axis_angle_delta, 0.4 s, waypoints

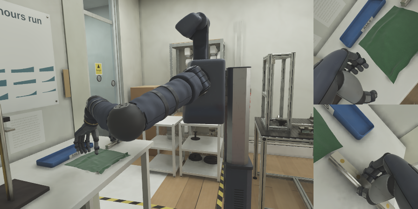R 587 -154 20, 0 0 -100, 100 9 0, 16, tips 17 30 124, 20 63 126, 3 59 126, -12 56 122, -28 56 109. L 495 245 114, -9 4 -100, -90 43 10, 53, tips 15 -13 124, 21 -81 125, 4 -81 125, -13 -81 122, -28 -83 109. Base. Camera 1 976 421, 26 -95 -14, -97 -26 -4

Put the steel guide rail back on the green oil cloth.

right position: -0.7 0.8 2.5; rotation: 0.09 0.30 -0.95 0.2; gripper: 0.2; thumb: 0.2 3.9 -2.0; index: 0.0 -2.4 -1.0; middle: 0.2 -1.3 -0.6; ring: 0.1 -0.6 -0.2; little: 0.0 0.0 0.0
left position: 0.0 0.0 -0.1; gripper: 5.2; thumb: 0.0 -0.1 0.1; index: 0.0 0.0 0.0; middle: 0.0 0.0 -0.1; ring: 0.0 0.0 0.0; little: 0.0 0.0 0.0
base: 0.0 0.0 0.0
